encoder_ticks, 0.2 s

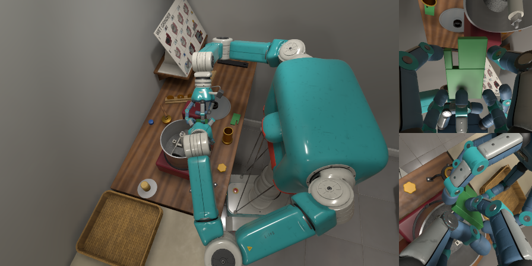R joints 64 42 -39 116 94 -74 81, 386 -23 1220, 0 70 -71, 100 0 -1, 18, tips 0 24 85, 8 0 123, 0 55 124, -8 0 123. L joints 67 42 -45 114 93 -68 -54, 390 3 1204, 0 -70 -71, 70 50 -50, 70, tips 0 41 123, 41 0 123, 0 -42 123, -41 0 123. Torso joints 577. Base. Camera 343 433 1885, 7 -52 -85, -100 -5 -5
2781,2526,1609,3368,3120,1210,2967,18,0,24,85,8,0,123,0,55,124,-8,0,123,2813,2521,1536,3347,3107,1271,1431,70,0,41,123,41,0,123,0,-42,123,-41,0,123,577,0,0,2048

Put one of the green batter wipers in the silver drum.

2782,2526,1609,3367,3121,1209,2966,19,0,24,85,-5,0,116,0,55,123,6,0,115,2813,2520,1536,3347,3107,1270,1431,73,0,44,123,44,0,123,0,-43,123,-44,0,123,577,0,0,2048
